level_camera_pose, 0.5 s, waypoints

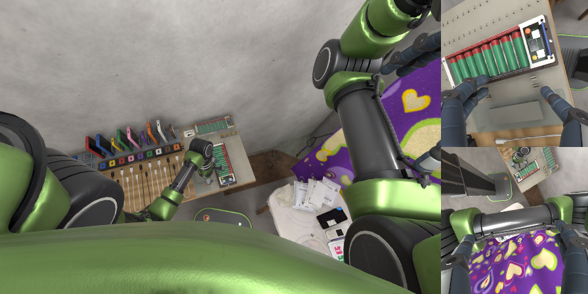R 244 192 140, 0 100 0, 17 0 99, 126, tips 0 -75 146, 12 74 147, -12 74 147. L -42 904 269, 19 96 19, -11 21 -97, 85, tips 0 52 145, 12 -51 147, -12 -51 147. Base. Head 10 66. Camera 1814, 0 91 41, 100 0 0
R561548285500600500517500599126t500500500i500500500m500500500 L490726317519596519489521403085t500500500i500500500m500500500 B500500500 E500500

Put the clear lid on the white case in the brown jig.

L480727319502600500579498438086m500499500
